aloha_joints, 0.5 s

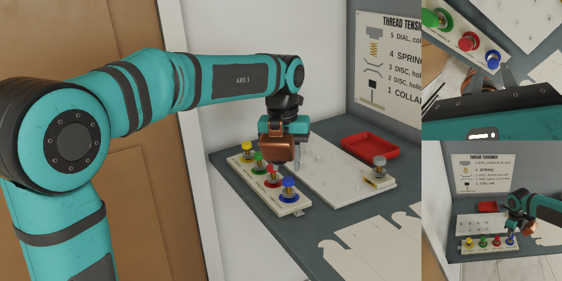R joints -34 0 106 0 74 161, 547 324 103, 0 0 -100, 79 -61 0, 38. Camera 163 -444 600, 24 87 -43, 94 -32 -14
[-0.587, -0.006, 1.853, 0.002, 1.291, 2.818, 0.34]

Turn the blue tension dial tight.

[-0.636, 0.013, 1.719, 0.002, 1.407, 2.867, 0.63]
